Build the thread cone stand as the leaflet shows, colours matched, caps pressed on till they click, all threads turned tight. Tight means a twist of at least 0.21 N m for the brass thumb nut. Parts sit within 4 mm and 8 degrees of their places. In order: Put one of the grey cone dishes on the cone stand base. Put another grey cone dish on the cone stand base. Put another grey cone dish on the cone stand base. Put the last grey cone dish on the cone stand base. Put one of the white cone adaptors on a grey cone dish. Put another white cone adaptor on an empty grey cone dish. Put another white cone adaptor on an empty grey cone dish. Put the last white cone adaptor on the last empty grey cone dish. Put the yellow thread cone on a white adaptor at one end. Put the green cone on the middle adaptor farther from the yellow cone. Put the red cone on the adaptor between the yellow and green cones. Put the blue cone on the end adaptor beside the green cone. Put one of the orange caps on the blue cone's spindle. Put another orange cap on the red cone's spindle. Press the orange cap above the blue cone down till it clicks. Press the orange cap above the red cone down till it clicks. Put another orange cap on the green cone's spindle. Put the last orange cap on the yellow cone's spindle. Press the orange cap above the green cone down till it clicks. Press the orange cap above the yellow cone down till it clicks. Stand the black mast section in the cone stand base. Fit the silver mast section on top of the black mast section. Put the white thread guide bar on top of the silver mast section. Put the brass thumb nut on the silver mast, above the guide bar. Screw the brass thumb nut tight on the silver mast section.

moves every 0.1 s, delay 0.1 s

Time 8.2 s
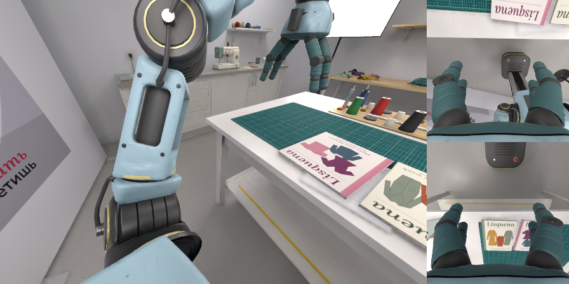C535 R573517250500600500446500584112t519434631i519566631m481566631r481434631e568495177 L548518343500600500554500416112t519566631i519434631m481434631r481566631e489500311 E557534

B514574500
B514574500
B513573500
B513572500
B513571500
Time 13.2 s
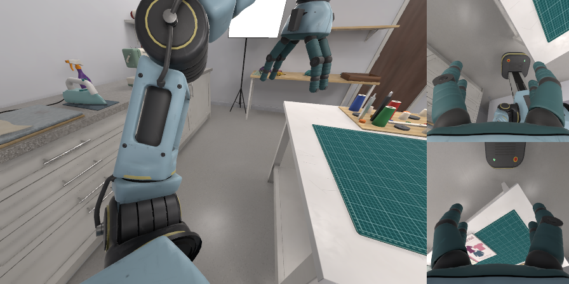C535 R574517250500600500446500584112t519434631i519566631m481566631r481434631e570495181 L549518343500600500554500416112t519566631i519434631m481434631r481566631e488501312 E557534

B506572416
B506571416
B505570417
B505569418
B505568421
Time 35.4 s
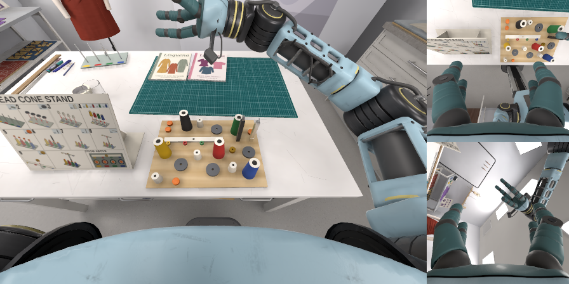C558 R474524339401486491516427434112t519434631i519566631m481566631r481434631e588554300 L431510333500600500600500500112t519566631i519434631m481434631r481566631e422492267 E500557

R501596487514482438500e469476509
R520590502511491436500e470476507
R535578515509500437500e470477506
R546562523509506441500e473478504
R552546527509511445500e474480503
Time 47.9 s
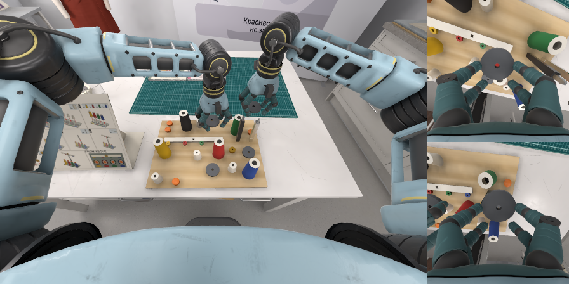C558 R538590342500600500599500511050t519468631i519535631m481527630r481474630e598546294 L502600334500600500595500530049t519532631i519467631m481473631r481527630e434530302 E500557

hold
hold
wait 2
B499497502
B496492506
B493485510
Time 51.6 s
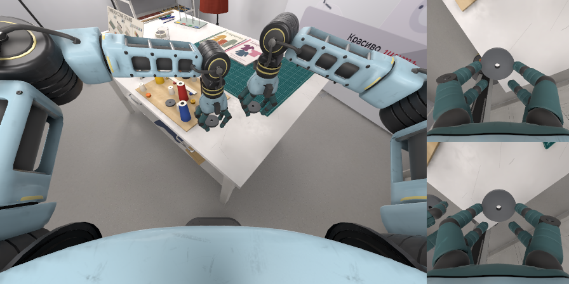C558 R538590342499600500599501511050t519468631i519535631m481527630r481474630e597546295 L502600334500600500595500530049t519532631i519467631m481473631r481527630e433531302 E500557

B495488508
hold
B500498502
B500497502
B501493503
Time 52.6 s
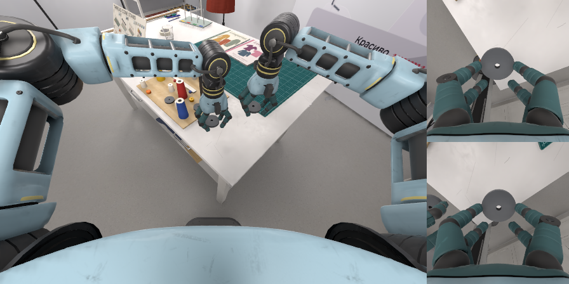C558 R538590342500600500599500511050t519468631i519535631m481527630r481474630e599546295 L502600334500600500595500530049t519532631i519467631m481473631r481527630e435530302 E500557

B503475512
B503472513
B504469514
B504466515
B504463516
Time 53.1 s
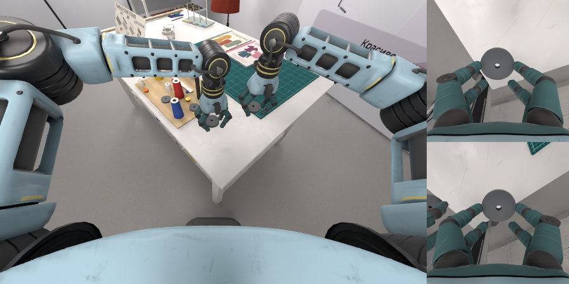C558 R538590342500600500599500511050t519468631i519535631m481527630r481474630e598546294 L502600334500600500595500530049t519532631i519467631m481473631r481527630e434530302 E500557

B504460517
B505458519
B506456520
B506453521
B506451522
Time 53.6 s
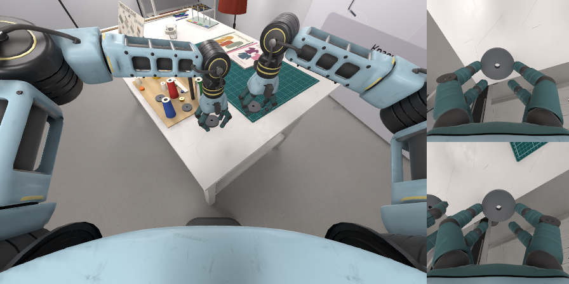C558 R538590342500600500599500511050t519468631i519535631m481527630r481474630e598546295 L502600334500600500595500530049t519532631i519467631m481473631r481527630e434530302 E500557

B506449523
B507446524
B507444525
B507442526
B507441527
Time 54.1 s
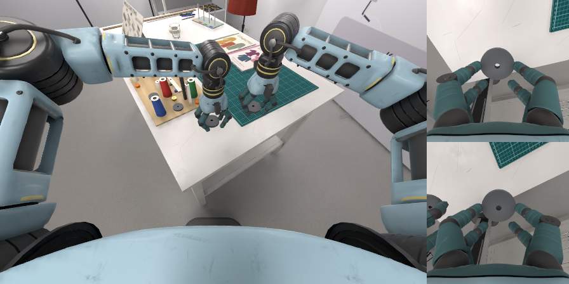C558 R538590342500600500599500511050t519468631i519535631m481527630r481474630e598546294 L502600334500600500595500530049t519532631i519467631m481473631r481527630e434530302 E500557

B508439528
B508437528
B508436529
B509435529
B509433530
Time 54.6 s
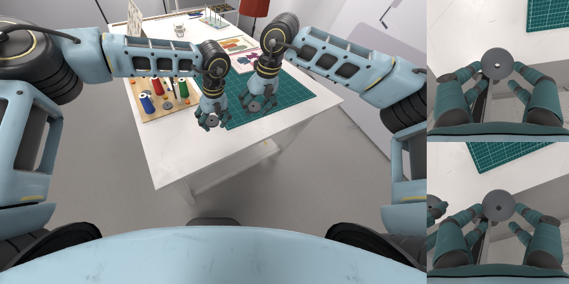C558 R538590342500600500599500511050t519468631i519535631m481527630r481474630e598546294 L502600334500600500595500530049t519532631i519467631m481473631r481527630e434530302 E500557

B509432530
B509431531
B509430531
B509430532
B509429532
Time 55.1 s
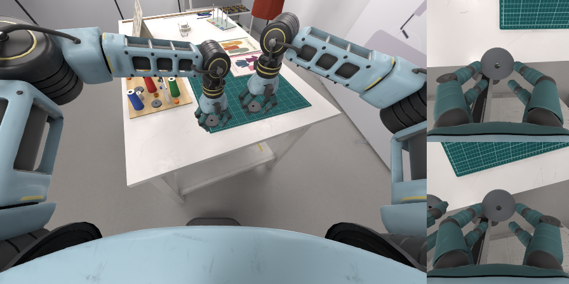C558 R538590342500600500599500511050t519468631i519535631m481527630r481474630e598546294 L502600334500600500595500530049t519532631i519467631m481473631r481527630e434530302 E500557

B509429532
B510428532
B510428532
B509428532
B509429532
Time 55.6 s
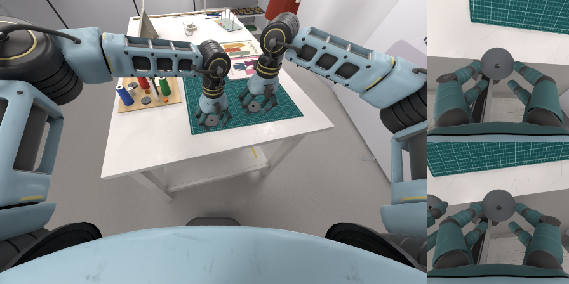C558 R538590342500600500599500511050t519468631i519535631m481527630r481474630e598546295 L502600334500600500595500530049t519532631i519467631m481473631r481527630e434530302 E500557

B510429532
B510429532
B509430532
B509431532
B509431531
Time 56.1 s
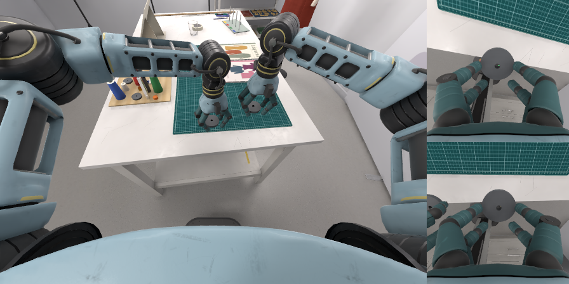C558 R538590342500600500599500511050t519468631i519535631m481527630r481474630e598546294 L502600334500600500595500530049t519532631i519467631m481473631r481527630e434530302 E500557

B509432530
B508434530
B508435529
B508436529
B508437528
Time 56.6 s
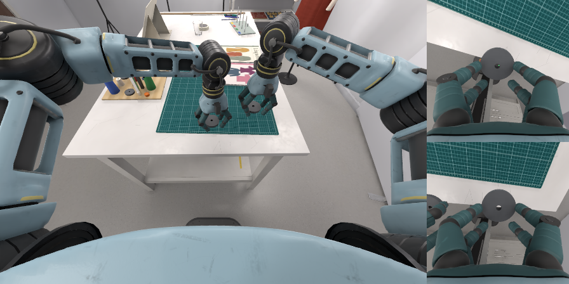C558 R538590342500600500599500511050t519468631i519535631m481527630r481474630e597546294 L502600334500600500595500530049t519532631i519467631m481473631r481527630e433530302 E500557

B508439527
B508441526
B507443526
B507445525
B507447524
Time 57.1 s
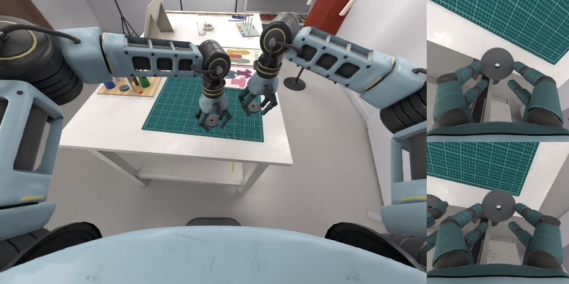C558 R538590342500600500599501511050t519468631i519535631m481527630r481474630e600546295 L502600334500600500595500530049t519532631i519467631m481473631r481527630e435530301 E500557

B506449523
B506451522
B506453521
B505456520
B505458519
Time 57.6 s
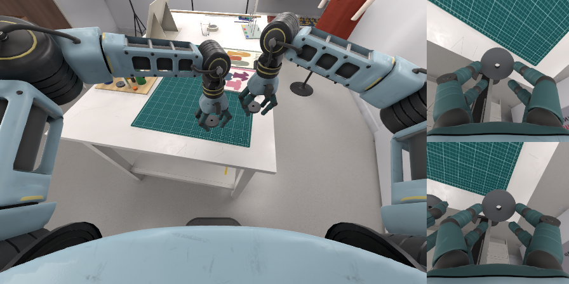C558 R538590342500600500599500511050t519468631i519535631m481527630r481474630e597546294 L502600334500600500595500530049t519532631i519467631m481473631r481527630e433530302 E500557

B505461517
B504464516
B503467515
B503469514
B504472513
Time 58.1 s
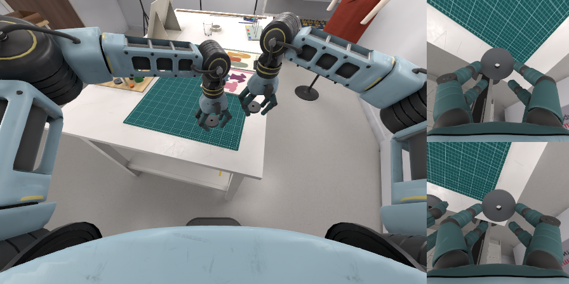C558 R538590342499600500599501511050t519468631i519535631m481527630r481474630e597546294 L502600334500600500595500530049t519532631i519467631m481473631r481527630e433530302 E500557

B503475511
B502479509
B502482508
B502485507
B501487506
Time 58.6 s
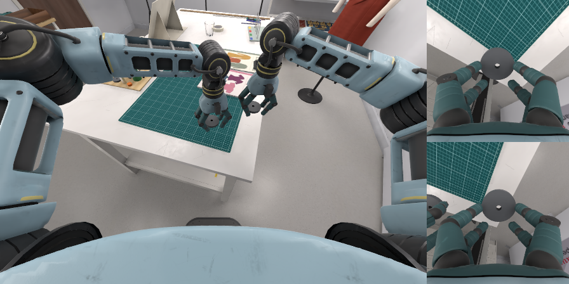C558 R538590342499600500599501511050t519468631i519535631m481527630r481474630e598546295 L502600334500600500595500530049t519532631i519467631m481473631r481527630e434530302 E500557

B501490504
B501494503
B501497502
B500497504
B499491510
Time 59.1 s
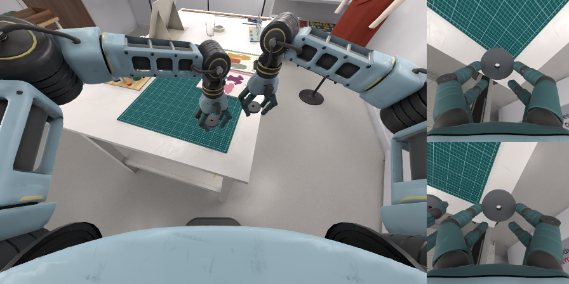C558 R538590342499600500599501511050t519468631i519535631m481527630r481474630e597546294 L502600334500600500595500530049t519532631i519467631m481473631r481527630e433530302 E500557

B499482519
B500473529
B500465538
B500458546
B500452553
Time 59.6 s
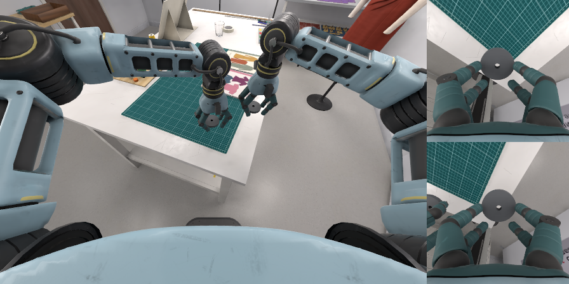C558 R539590342500600500599500511050t519468631i519535631m481527630r481474630e598546294 L502600334500600500595500530049t519532631i519467631m481473631r481527630e434530302 E500557

B501447559
B501442564
B501438568
B501436570
B502435572
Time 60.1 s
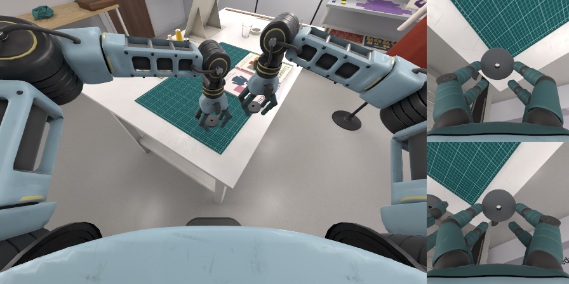C558 R538590342500600500599500511050t519468631i519535631m481527630r481474630e598546295 L502600334500600500595500530049t519532631i519467631m481473631r481527630e434530302 E500557

B502435572
B502436571
B501438568
B501442564
B501447559
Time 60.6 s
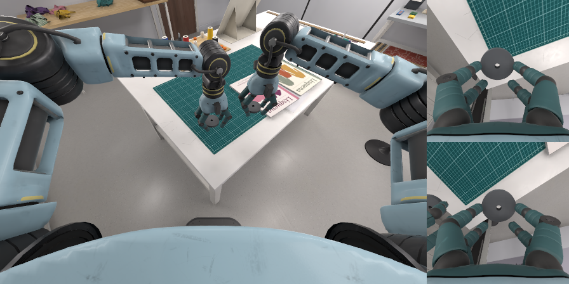C558 R538590342500600500599500511050t519468631i519535631m481527630r481474630e597546294 L502600334500600500595500530049t519532631i519467631m481473631r481527630e433531302 E500557

B501452553
B500458546
B500465538
B500473530
B499482521
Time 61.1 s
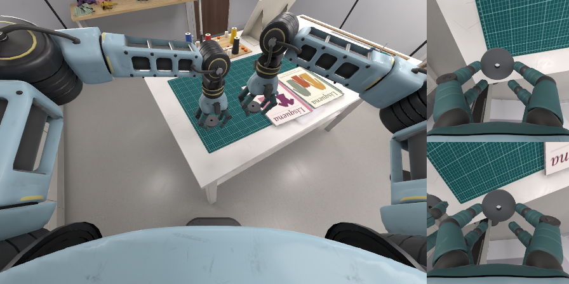C558 R538590342499600500599501511050t519468631i519535631m481527630r481474630e597546295 L502600334500600500595500530049t519532631i519467631m481473631r481527630e433530301 E500557

B499490511
hold
B501497500
B502495501
B502491502
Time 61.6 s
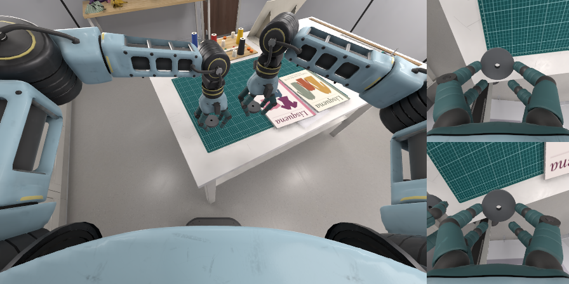C558 R538590342500600500599500511050t519468631i519535631m481527630r481474630e598546295 L502600334500600500595500530049t519532631i519467631m481473631r481527630e434530302 E500557

B503487503
B503483503
B504481504
B505478505
B506475506
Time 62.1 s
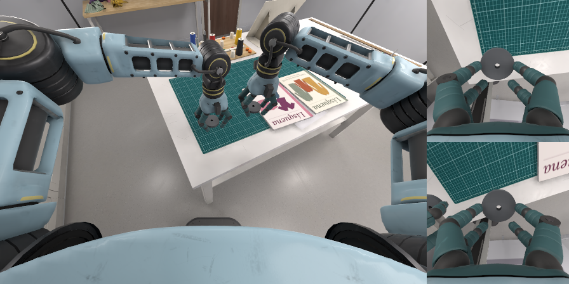C558 R538590342500600500599500511050t519468631i519535631m481527630r481474630e598546294 L502600334500600500595500530049t519532631i519467631m481473631r481527630e434530302 E500557

B506472506
B507469506
B508466507
B509463508
B509460509
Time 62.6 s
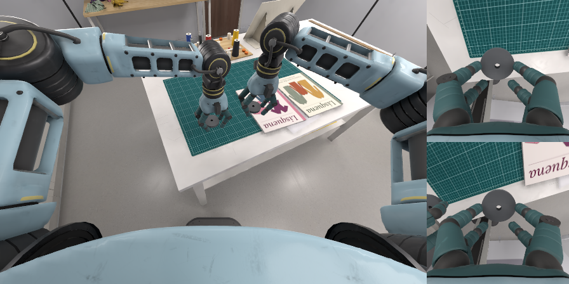C558 R538590342500600500599500511050t519468631i519535631m481527630r481474630e598546294 L502600334500600500595500530049t519532631i519467631m481473631r481527630e434530302 E500557

B509457509
B510455509
B511453510
B512450511
B512448511
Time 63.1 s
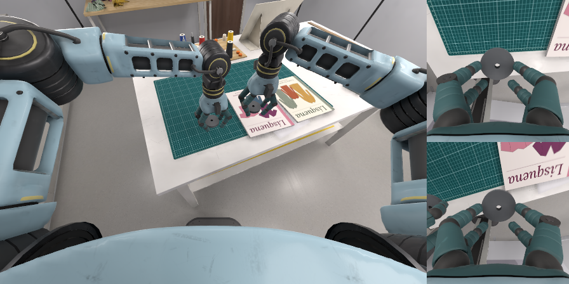C558 R538590342500600500599500511050t519468631i519535631m481527630r481474630e598546295 L502600334500600500595500530049t519532631i519467631m481473631r481527630e434530302 E500557

B512446511
B513444512
B514441513
B514440513
B514438513
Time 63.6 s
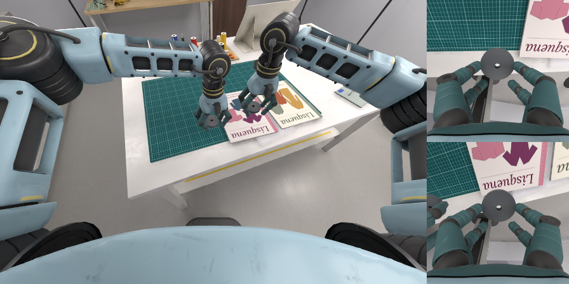C558 R538590342500600500599500511050t519468631i519535631m481527630r481474630e598546295 L502600334500600500595500530049t519532631i519467631m481473631r481527630e434530302 E500557

B515437513
B515435514
B515434514
B515432514
B516432514
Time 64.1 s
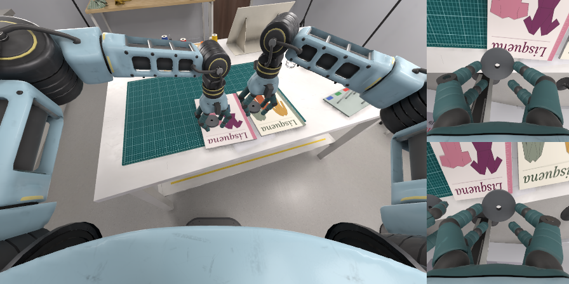C558 R538590342500600500599500511050t519468631i519535631m481527630r481474630e598546294 L502600334500600500595500530049t519532631i519467631m481473631r481527630e434530302 E500557

B517431515
B517430515
B516429515
B516429515
B517428515
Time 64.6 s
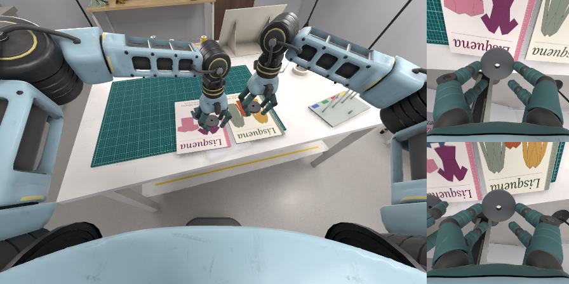C558 R538590342500600500599500511050t519468631i519535631m481527630r481474630e598546294 L502600334500600500595500530049t519532631i519467631m481473631r481527630e434530302 E500557

B517428515
B517428516
B517429516
B517429515
B516429515
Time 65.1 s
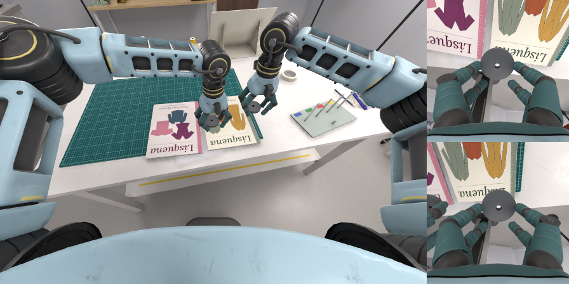C558 R538590342500600500599500511050t519468631i519535631m481527630r481474630e601546296 L502600334500600500595500530049t519532631i519467631m481473631r481527630e437530302 E500557

B516429515
B516430515
B516431514
B516432514
B516434514
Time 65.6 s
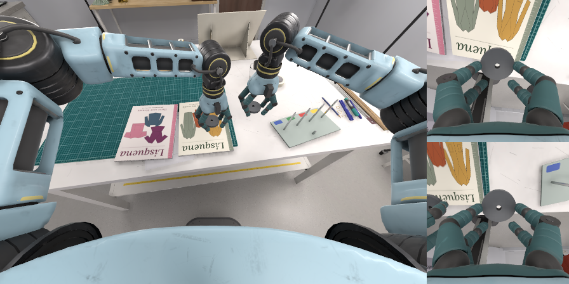C558 R538590342500600500599500511050t519468631i519535631m481527630r481474630e597546294 L502600334500600500595500530049t519532631i519467631m481473631r481527630e433530302 E500557

B516435514
B515436514
B514437514
B514439513
B514441512
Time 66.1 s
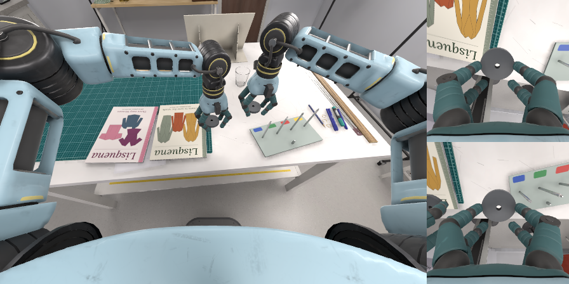C558 R538590342500600500599500511050t519468631i519535631m481527630r481474630e598546294 L502600334500600500595500530049t519532631i519467631m481473631r481527630e434530302 E500557

B513443512
B512445512
B512447512
B512449511
B511451510
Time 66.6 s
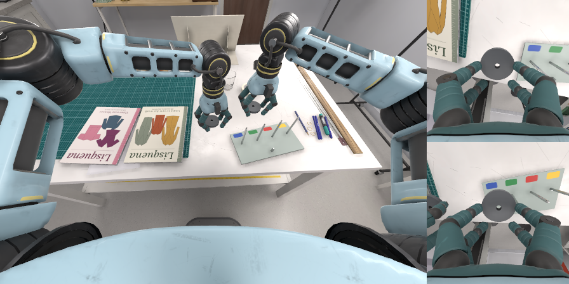C558 R538590342500600500599500511050t519468631i519535631m481527630r481474630e597546294 L502600334500600500595500530049t519532631i519467631m481473631r481527630e433530302 E500557

B511454509
B510457509
B509459509
B508462508
B508465508
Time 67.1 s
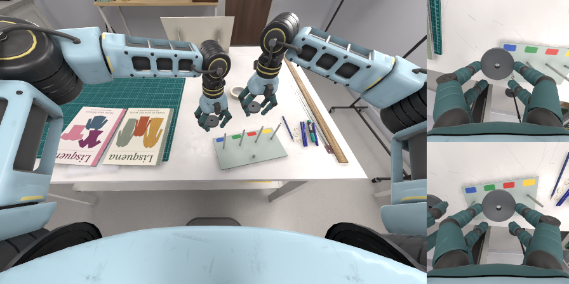C558 R538590342499600500599501511050t519468631i519535631m481527630r481474630e597546294 L502600334500600500595500530049t519532631i519467631m481473631r481527630e433530301 E500557

B508468507
B507470506
B506473505
B505476505
B505480505
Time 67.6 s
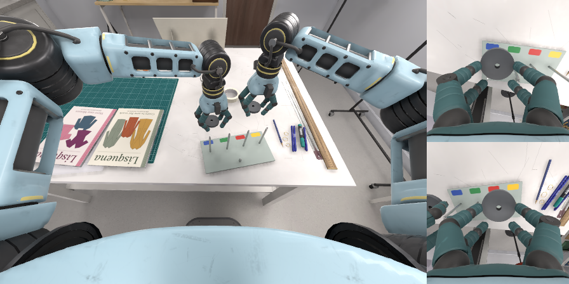C558 R538590342500600500599501511050t519468631i519535631m481527630r481474630e597546294 L502600334500600500595500530049t519532631i519467631m481473631r481527630e433530301 E500557

B504483504
B503486503
B502489502
B502492502
hold
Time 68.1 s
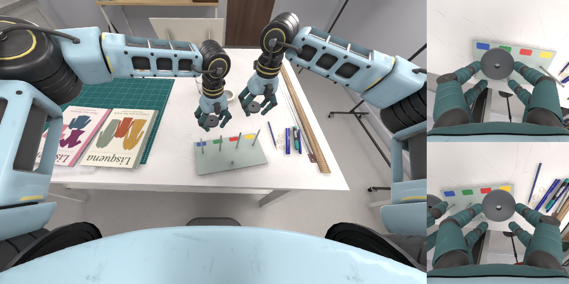C558 R538590342500600500599500511050t519468631i519535631m481527630r481474630e597546294 L502600334500600500595500530049t519532631i519467631m481473631r481527630e433530302 E500557

hold
hold
hold
hold
hold
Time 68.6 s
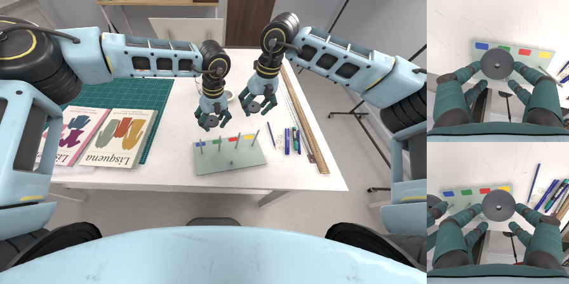C558 R538590342500600500599500511050t519468631i519535631m481527630r481474630e598546294 L502600334500600500595500530049t519532631i519467631m481473631r481527630e434530302 E500557

R505504490 L504494493
R509510480500501500500 L508490486500501500500
R516518467500502500500 L515491473500502500500
R519524461500503500500 L521498465500503500500
R516527468 L519508469
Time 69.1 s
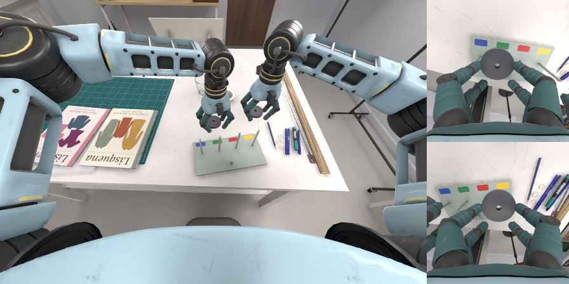C558 R541593336500600500600500510050t519468631i519535631m481527630r481474630e603547291 L504598330500600500596500529049t519532631i519467631m481473631r481527630e435529301 E500557

R510527480 L512516480
R504519491 L504515491
hold
hold
hold
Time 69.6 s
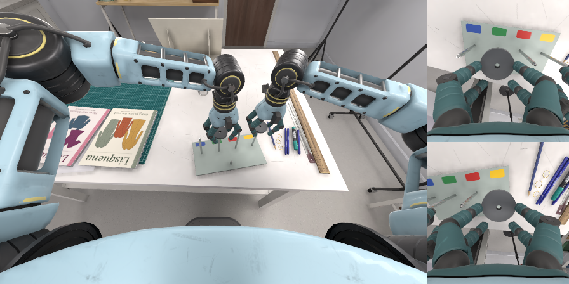C558 R545603328500600500600500508050t519468631i519535631m481527630r481474630e609551286 L509603322500600500596500527049t519532631i519467631m481473631r481527630e437530302 E500557

hold
hold
R500505499500500499500 L500505499
R500510499 L500510499501500500500
R500514499 L500514499
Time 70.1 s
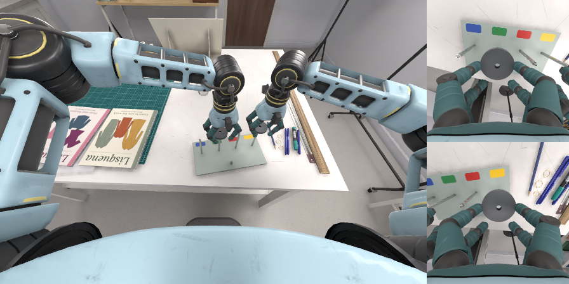C558 R545604328500600500600500508050t519468631i519535631m481527630r481474630e609552286 L510603322500600500596500527049t519532631i519467631m481473631r481527630e438531302 E500557

R500514499 L500514499
R500513499 L500514498
R500514499 L499514499
R499521499503500500500 L499521499502500500500
R499529499506500500500 L499529499505500501500
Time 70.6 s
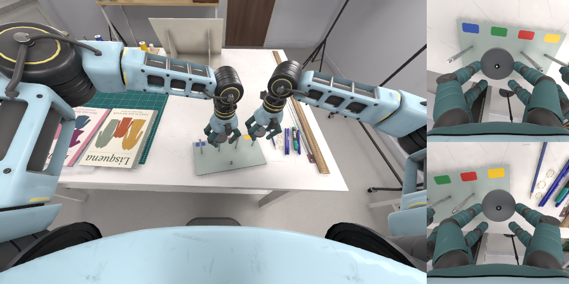C558 R546609328500600500600500508050t519468631i519535631m481527630r481474630e609553286 L510609322500600500596500527049t519531631i519467631m481473631r481527630e439533303 E500557

R500535498511500501500 L500535497510500503500
R500536497515500501500 L500536497515500504500
R500535496517500502500 L500535497517501504500
R499534496516500502500 L500534497516501504500e523503500
R499531497511500501500 L500531498511500503500e521506500
